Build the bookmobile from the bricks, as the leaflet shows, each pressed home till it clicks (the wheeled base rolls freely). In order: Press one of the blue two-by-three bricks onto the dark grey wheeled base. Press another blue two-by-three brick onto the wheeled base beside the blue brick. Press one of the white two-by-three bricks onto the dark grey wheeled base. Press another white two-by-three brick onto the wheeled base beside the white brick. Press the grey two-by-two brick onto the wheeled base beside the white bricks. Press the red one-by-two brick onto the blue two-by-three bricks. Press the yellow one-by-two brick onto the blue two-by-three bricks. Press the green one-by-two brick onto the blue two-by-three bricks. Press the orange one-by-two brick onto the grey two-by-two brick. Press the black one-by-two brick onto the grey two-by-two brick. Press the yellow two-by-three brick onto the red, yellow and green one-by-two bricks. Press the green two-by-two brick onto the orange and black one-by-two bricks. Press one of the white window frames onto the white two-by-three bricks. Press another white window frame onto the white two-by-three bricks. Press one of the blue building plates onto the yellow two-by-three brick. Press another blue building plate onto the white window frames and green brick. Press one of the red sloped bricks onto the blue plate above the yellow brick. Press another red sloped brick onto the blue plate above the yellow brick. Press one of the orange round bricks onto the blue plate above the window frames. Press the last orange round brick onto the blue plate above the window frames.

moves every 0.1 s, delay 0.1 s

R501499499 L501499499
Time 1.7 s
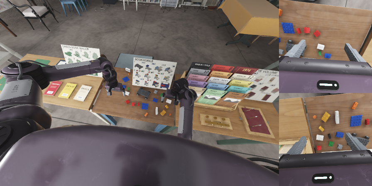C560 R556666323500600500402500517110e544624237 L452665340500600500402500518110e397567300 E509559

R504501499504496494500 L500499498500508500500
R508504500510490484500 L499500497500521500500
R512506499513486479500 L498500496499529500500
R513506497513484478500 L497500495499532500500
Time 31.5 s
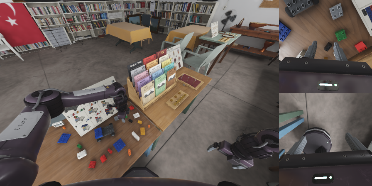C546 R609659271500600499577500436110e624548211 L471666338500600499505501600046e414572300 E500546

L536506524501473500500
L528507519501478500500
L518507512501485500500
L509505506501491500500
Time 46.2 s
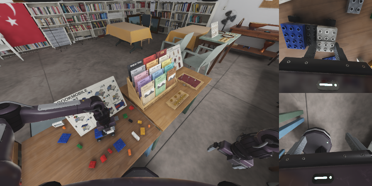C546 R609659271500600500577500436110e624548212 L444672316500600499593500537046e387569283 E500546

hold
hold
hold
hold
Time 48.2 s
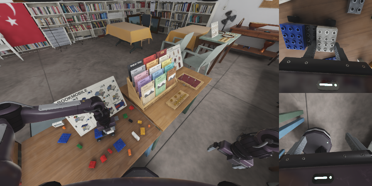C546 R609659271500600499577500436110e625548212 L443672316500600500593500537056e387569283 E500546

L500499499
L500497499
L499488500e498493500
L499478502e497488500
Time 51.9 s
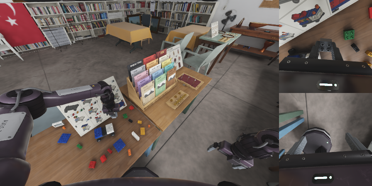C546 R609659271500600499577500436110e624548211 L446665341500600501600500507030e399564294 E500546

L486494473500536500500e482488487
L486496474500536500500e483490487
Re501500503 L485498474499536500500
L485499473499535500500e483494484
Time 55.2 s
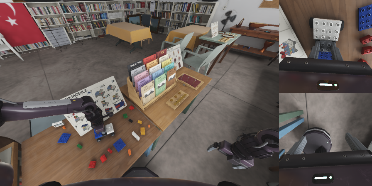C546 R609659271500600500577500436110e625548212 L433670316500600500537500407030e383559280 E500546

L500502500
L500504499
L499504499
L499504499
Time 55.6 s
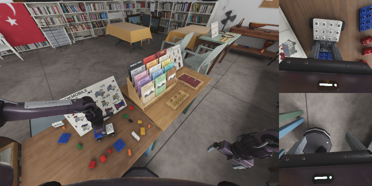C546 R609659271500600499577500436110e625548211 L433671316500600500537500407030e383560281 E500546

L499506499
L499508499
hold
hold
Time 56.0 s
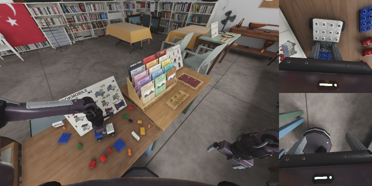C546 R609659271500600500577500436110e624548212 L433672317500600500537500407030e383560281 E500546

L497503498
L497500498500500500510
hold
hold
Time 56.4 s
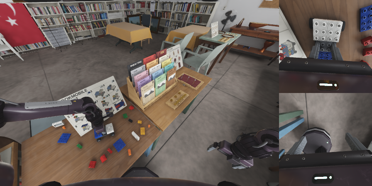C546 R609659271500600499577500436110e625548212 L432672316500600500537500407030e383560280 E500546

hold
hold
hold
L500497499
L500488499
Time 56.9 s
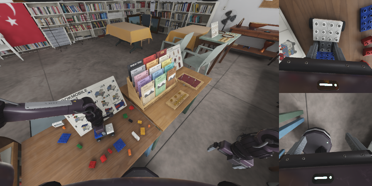C546 R609659271500600499577500436110e625548211 L432672316500600500537500407040e383560280 E500546

L500479498500499500500e496488497
L504479488500493500500
L510484477500487500506
L516494468500482500500
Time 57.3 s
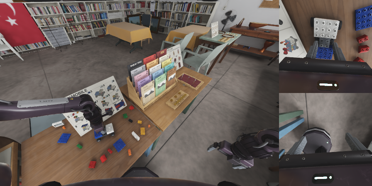C546 R609659271500600499577500436110e625548211 L433665314500600500541500409040e381557278 E500546

L519502462500480500500
L520507459500479500500
L519509460500480500500
L516510465500482499500
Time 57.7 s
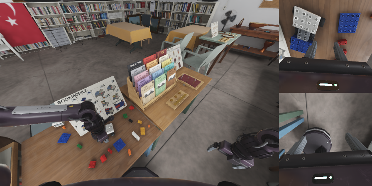C546 R609659271500600499577500436110e625548212 L441665298500600500566501425046e380559277 E500546

L512510472500485499500e504509504
L507509482500490500500e506506506
L503508491500495500500
L501505496
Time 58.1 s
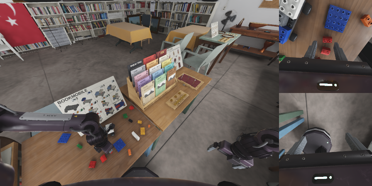C546 R609659271500600500577500436110e625548212 L447669286500600500581501441046e382564279 E500546

hold
hold
L499499499500499500500
hold
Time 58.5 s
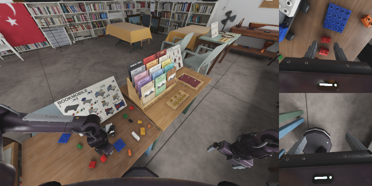C546 R609659271500600499577500436110e625548212 L447671285500600500582500443046e383565279 E500546

hold
L500508500500501500500
L501516500
L500518499
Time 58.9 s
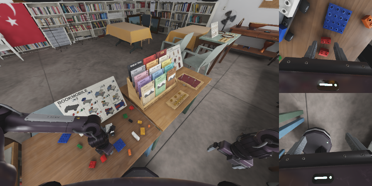C546 R609659271500600499577500436110e625548212 L448673286500600500582500443046e383566280 E500546

L500517499
L499513499
L499508499500500499460
L499503499500500499460
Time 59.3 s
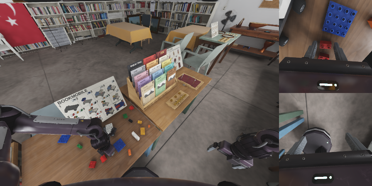C546 R609659271500600499577500436110e625548212 L448680286500600500582500443046e385570281 E500546

L499500499500500500460
L499500499500500500460
L500500500500500500469
hold
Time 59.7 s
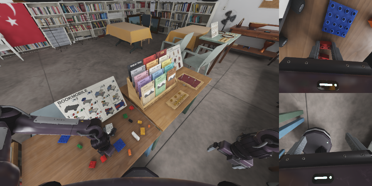C546 R609659271500600499577500436110e625548212 L448680286500600500582500443030e385570281 E500546

L499498499
L499487499
L498476501501501500500
L491471506500507500500
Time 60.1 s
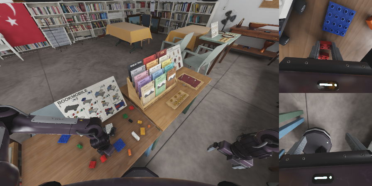C546 R609659271500600499577500436110e625548212 L448677286500600500582500442030e384569280 E500546

L483471513500513500500
L473477523500517500500
L464483530500520500500
L460488534499521500500e488483484
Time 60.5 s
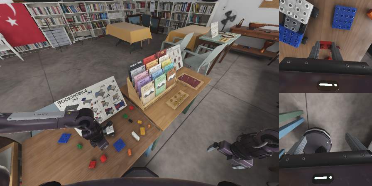C546 R609659271500600499577500436110e624548212 L439665294500600500568500426030e378561274 E500546

L461492534500520500500e492487489
Re500499502 L466496530500517500500
L473501523500514500500
L483505515501510501500
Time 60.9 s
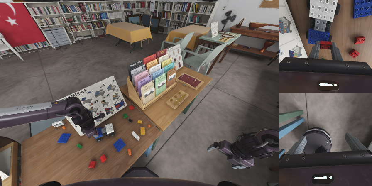C546 R609658271500600499577500436110e625547212 L423662308501600499545499410030e374555268 E500546

L492507506501506501500
L497506501500503500500
L499504500
hold
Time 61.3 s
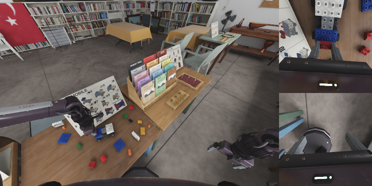C546 R609658271500600499577500436110e625547212 L420665311500600500537499407030e374555268 E500546

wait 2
L499500498
L498500497
L498501498500500501500
L499502499
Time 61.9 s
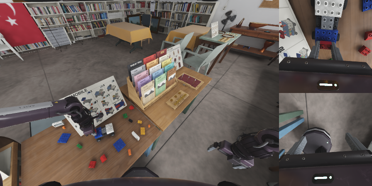C546 R609658271500600499577500436110e625547212 L420665311500600500537500407030e374556268 E500546

L500502499
L500501499
L499501499
L499501499
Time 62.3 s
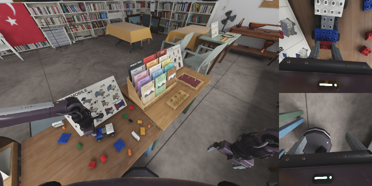C546 R609658271500600499577500436110e625547212 L420666311499600500537500407030e375556269 E500546

hold
hold
L500501499
L500502499
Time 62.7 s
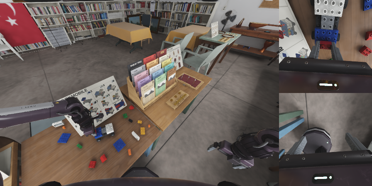C546 R609658271500600499577500436110e625547212 L419666311499600500537500407030e375556269 E500546

L499503499
L499503499
L499503499
hold
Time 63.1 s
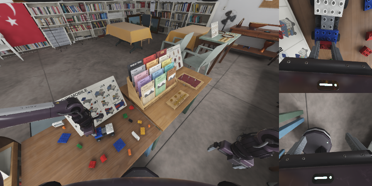C546 R609658271500600499577500436110e625547212 L419667311499600500537500407030e375556269 E500546

L500503499
hold
hold
hold
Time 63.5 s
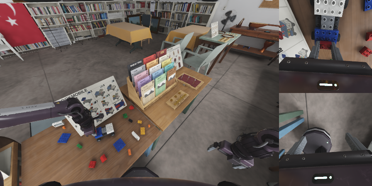C546 R609658271500600500577500436110e625547212 L420667311499600500537500407030e375556269 E500546

hold
L499501499
L499500499500500500510
L499500499
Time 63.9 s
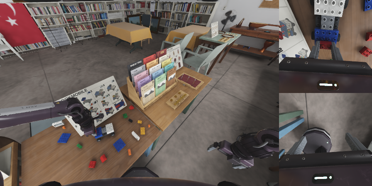C546 R609658271500600499577500436110e625547212 L420667311499600500537500407030e375556269 E500546

hold
hold
L500497499
L500487499
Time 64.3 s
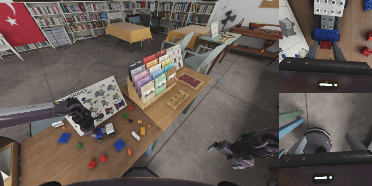C546 R609658271500600499577500436110e625547212 L420667311499600500537500407040e375556269 E500546

L502478500500499499500
L515479504501494498500
L531485510502488497506
L544493514502484497500
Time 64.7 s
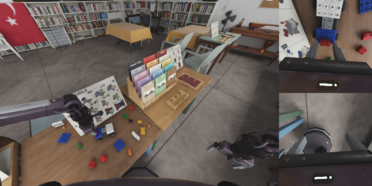C546 R609658271500600500577500436110e625547212 L423660312501600501541500409040e374555268 E500546

L552500517502481497500
L554504519502480497500e531505539
L554505518502481497500
L554505518503481497500
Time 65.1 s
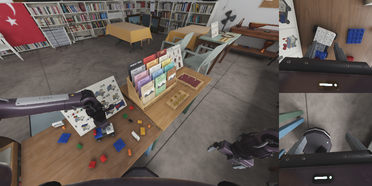C546 R609659271500600499577500436110e625547212 L444659319505600504564500423046e384556282 E500546

L553506518504480497500
L553506518504480497500
L553506518503481498500
L553507518502481499500
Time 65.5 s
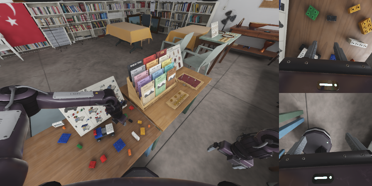C546 R609659271500600499577500436110e625547212 L468662327507599510584500446046e401562295 E500546

L551507516501481499500e554513519
L543508514501483500500e548510513
L534508511501487500500
L521508506500491500500
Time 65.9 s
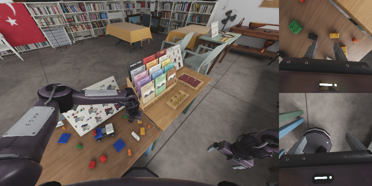C546 R609659271500600499577500436110e624547212 L490666335504599513596500472046e423568303 E500546

L510506503501494499500
L503503501
hold
hold
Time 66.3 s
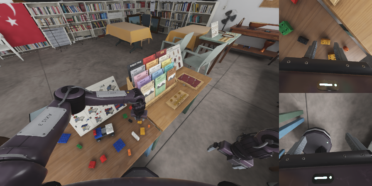C546 R608659271500600499577500436110e624547212 L497669337503599514598500481046e431571304 E500546

hold
L500510500
L500519501
L500521500
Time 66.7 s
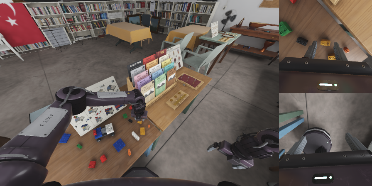C546 R609659271500600499577500436110e624547212 L497672337503599514598500481046e432572304 E500546

L500517499500500500500
L500512499
L499508499500500500460
L499503499500500500460
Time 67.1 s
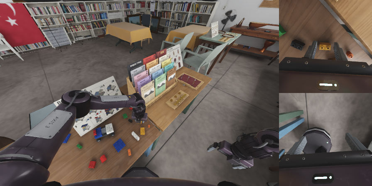C546 R608659271500600499577500436110e624547212 L497679337503599514598500481046e434576303 E500546

L499500499500500500460
hold
L499499499500500500463
hold
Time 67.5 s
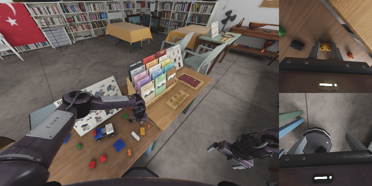C546 R609659271500600499577500436110e624547212 L497680337502599513598500481031e435577303 E500546

L500497499
L500487499
L497476499500501500500
L485473495500506500500
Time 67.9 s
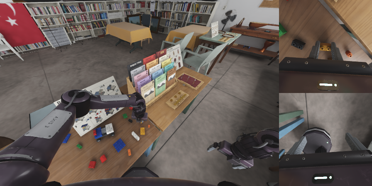C546 R608659271500600499577500436110e624547212 L498676337503599514598500481030e434576303 E500546

L473476490500512500500
L460481486500516500500
L452486483499519500500
L449489481499520500500e451482484
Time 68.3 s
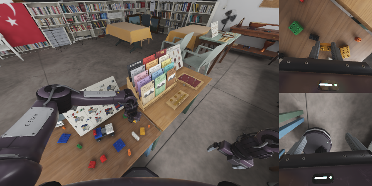C546 R608659271500600499577500436110e624547212 L484666333505599513592500462030e420568302 E500546

L448490481500519500500e452482479
L449491482500519500500
L449492482499520500500
L449492481499520500500
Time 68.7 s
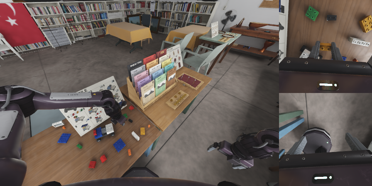C546 R609659271500600499577500436110e624547212 L462662325509599511577500436030e397560293 E500546

L448492481500519500500
L448493482500519500500
L449494482499519500500
L456496484499517500500
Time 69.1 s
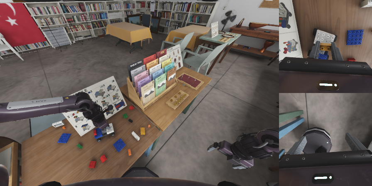C546 R609659271500600499577500436110e625547212 L439659318512599508554500416030e379556276 E500546

L465498487500514500500
L476502492500509500500e493497483
L486504495500505500500
L494504498500503501500
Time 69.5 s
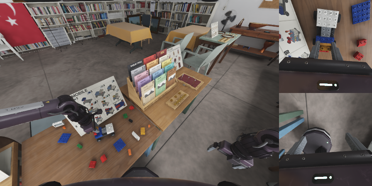C546 R609659271500600500577500436110e625547213 L426659313514599505538499408030e372555263 E500546

L498503499
hold
L500500499
hold
hold
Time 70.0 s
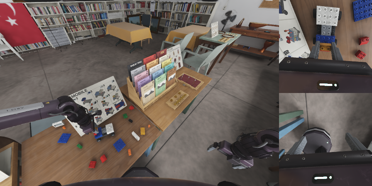C546 R609659271500600499577500436110e625547212 L425660313513599505537500407030e371555262 E500546

L501501499
L501504500
L501507500
L500509499
L499508499
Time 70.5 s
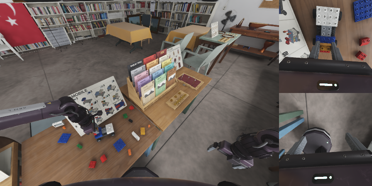C546 R609659271500600499577500436110e625547212 L425662313513599505537500407030e372556264 E500546

L498506498
L498504498
L498503499
L499502499
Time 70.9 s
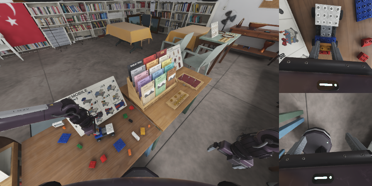C546 R609659271500600499577500436110e625547212 L425665313513599505537500407030e372557264 E500546

L500502499
L500503499e501505501
L499504499e501508500
L499504499
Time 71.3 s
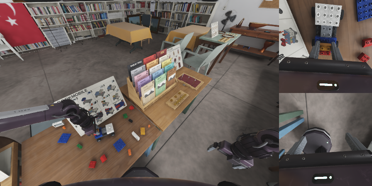C546 R609659271500600499577500436110e625547212 L425666313513599505537500407030e372557264 E500546

L499504499
L499503499
L499503499
hold
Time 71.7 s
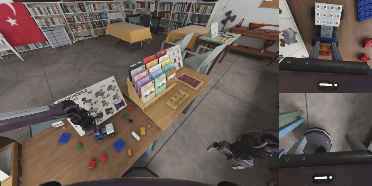C546 R609659271500600500577500436110e625547213 L425667313513599505537500407030e372559264 E500546

hold
hold
L499501499
L499500499500500500510
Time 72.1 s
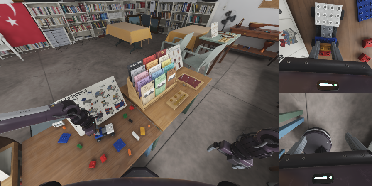C546 R609659271500600499577500436110e625547213 L425667313513599505537500407030e372559265 E500546

hold
hold
hold
hold
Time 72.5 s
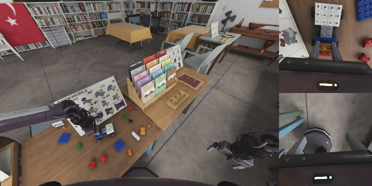C546 R609659271500600499577500436110e625547212 L425667313513599505537500407030e372559264 E500546

hold
L500497498
L499488498
L498478498500498500500
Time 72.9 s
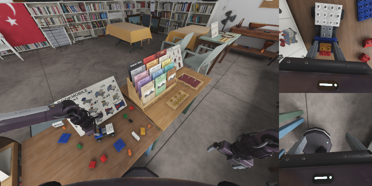C546 R609659271500600499577500436110e625547212 L425667313513599505537500407040e372559264 E500546

L489477493500492502500
L479482486499484503506
L468494479498479503500
L460506474498476503500
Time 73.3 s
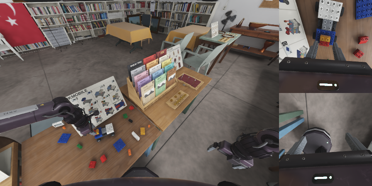C546 R609659271500600499577500436110e625547212 L420658310510599506548500413040e369557256 E500546

L458514472497475502500
L461517473497476502500
L468519478497479502500
L476520484497482502500
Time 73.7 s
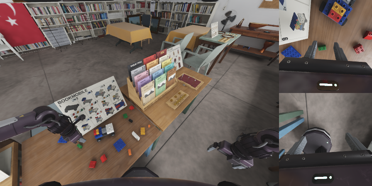C546 R609659271500600499577500436110e625547213 L402663299504600504577500436046e365558241 E500546

L486516490497488503500
L494511495498493502500
L499505498499497501500
L500501499
